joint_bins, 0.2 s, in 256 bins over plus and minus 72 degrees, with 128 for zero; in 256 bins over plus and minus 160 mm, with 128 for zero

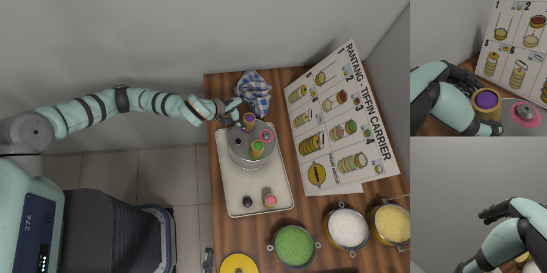R joints 50 -9 7 131 34 -90 110, 521 -82 1268, 54 84 10, 84 -55 5, 81, tips 13 -10 103, 18 89 104, 3 90 105. L joints 37 44 -16 101 42 -92 129, 624 314 962, 56 -34 -76, -52 -85 0, 50, tips 12 -8 105, 18 -70 105, 4 -70 105. Torso joints 248. Base. Camera 504 -42 1707, -2 39 -92, 99 -9 -7

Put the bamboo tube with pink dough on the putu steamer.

128 128 128 128 128 128 128 255 128 128 128 128 128 128 128 128 128 131 128 130 130 133 121 129 175 128 130 128 127 125 128 128 126 128 128 128 128 128
